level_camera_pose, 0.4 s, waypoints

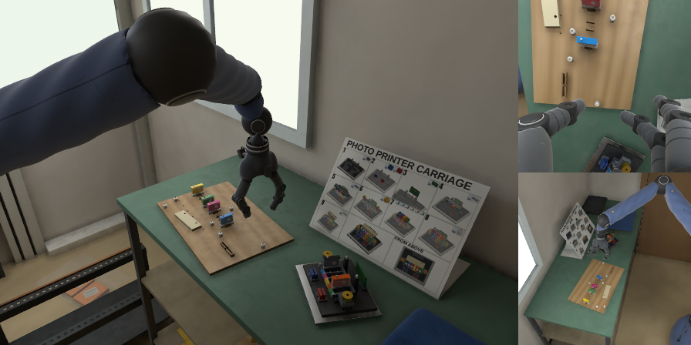R -3 605 934, 2 100 6, 82 -5 57, 84, tips 0 -43 177, 15 90 178, -15 37 178. Base. Camera 736, 0 47 88, 100 1 0
R499651483502600506582495557084t500500500i500500500m500500500 B500500500

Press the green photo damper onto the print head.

R475653510497599511577495564084
